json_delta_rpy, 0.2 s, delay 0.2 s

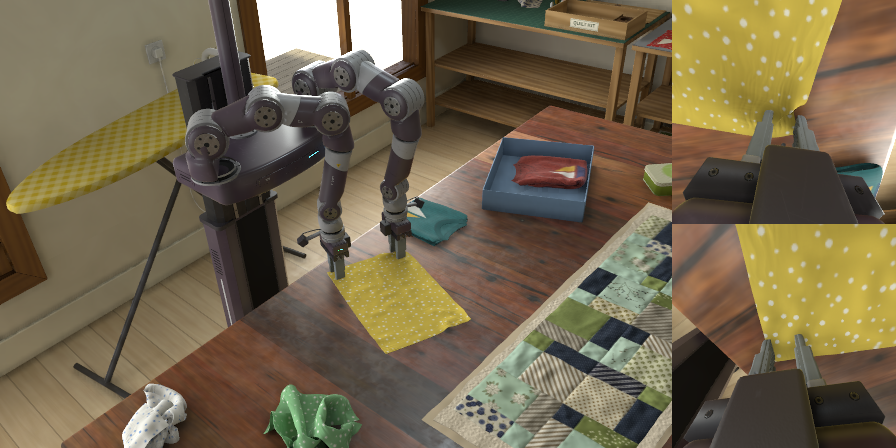R 247 25 14, 1 1 -100, 93 -38 0, 29. L 325 206 13, 0 0 -100, -93 37 0, 30. Base. Camera 1366 -1011 1214, -60 57 -56, 72 69 -9

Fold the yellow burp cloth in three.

{"right": {"position": {"x": 1.6, "y": -0.6, "z": -0.3}, "rotation": {"roll": -0.1, "pitch": 0.1, "yaw": 0.0}, "grip": 0.27}, "left": {"position": {"x": 0.4, "y": -0.4, "z": -0.4}, "rotation": {"roll": 0.2, "pitch": -0.4, "yaw": 0.0}, "grip": 0.26}}
